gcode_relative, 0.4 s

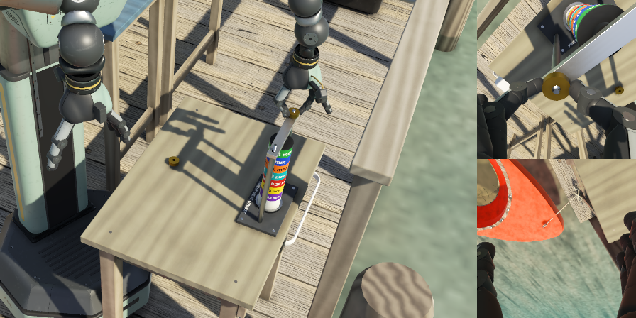R 497 -244 433, 0 0 -100, 0 100 0, 126, tips 0 -75 145, 23 74 147, 0 74 147, -23 74 147. L 556 309 282, 0 0 -100, -35 -94 0, 22, tips 0 21 144, 23 -87 141, 0 -19 147, -23 -83 144. Base. Camera 1297 -751 1334, -46 55 -70, 69 72 11

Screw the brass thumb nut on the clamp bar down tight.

T2 G91 G1 X0.0 Y0.0 Z0.0 A0.1 B0.1 C-17.9 S7.4
